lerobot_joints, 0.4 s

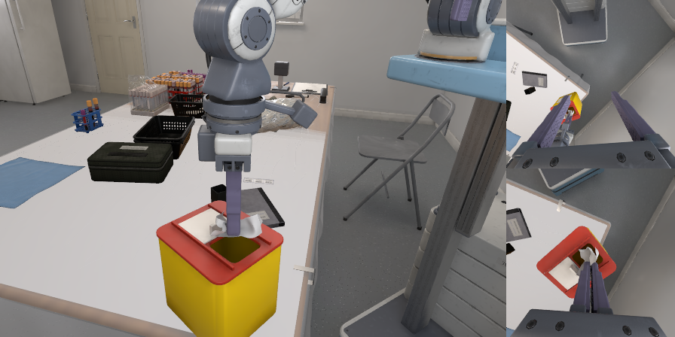R joints -9 64 63 0 53 38, 838 -96 197, 0 0 -100, 49 87 0, 2. L joints -23 7 107 0 65 23, 608 43 464, 0 0 -100, 0 100 0, 80. Torso joints 824. Camera 1004 221 457, -47 -77 -44, -86 51 3
{"right_j1.pos": -9.0, "right_j2.pos": 63.7, "right_j3.pos": 63.3, "right_j4.pos": -0.1, "right_j5.pos": 52.7, "right_j6.pos": 38.2, "right_grip.pos": 3, "left_j1.pos": -23.4, "left_j2.pos": 7.3, "left_j3.pos": 107.2, "left_j4.pos": 0.0, "left_j5.pos": 65.5, "left_j6.pos": 23.4, "left_grip.pos": 100, "t1.pos": 824.2}

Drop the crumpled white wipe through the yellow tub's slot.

{"right_j1.pos": -8.8, "right_j2.pos": 68.7, "right_j3.pos": 64.1, "right_j4.pos": -0.1, "right_j5.pos": 47.0, "right_j6.pos": 37.9, "right_grip.pos": 2, "left_j1.pos": -23.4, "left_j2.pos": 7.4, "left_j3.pos": 107.2, "left_j4.pos": 0.0, "left_j5.pos": 65.5, "left_j6.pos": 23.4, "left_grip.pos": 100, "t1.pos": 824.2}
